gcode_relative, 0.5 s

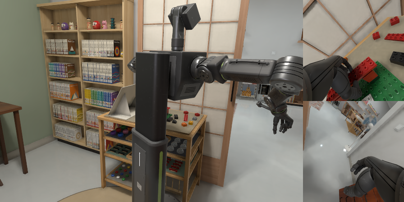R 403 -400 199, 0 0 -100, 99 -17 0, 41, tips 13 12 105, 20 66 106, 5 66 105, -8 33 55, -18 33 50. L 387 529 75, 1 -1 -100, -86 -51 0, 16, tips 14 -20 90, 15 -59 91, 5 -38 53, -9 -35 47, -18 -35 42. Base. Camera -644 -793 578, 55 80 -25, 83 -56 3

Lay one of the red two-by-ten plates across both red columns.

T1 G91 G1 X0.4 Y0.4 Z0.0 A0.0 B0.0 C0.0 S41.6
T2 G91 G1 X0.3 Y0.0 Z-0.3 A0.0 B0.0 C0.0 S20.3
T2 M100 (thumb) -0.6 13.2 3.2
T2 M100 (index) -2.0 -14.5 4.3
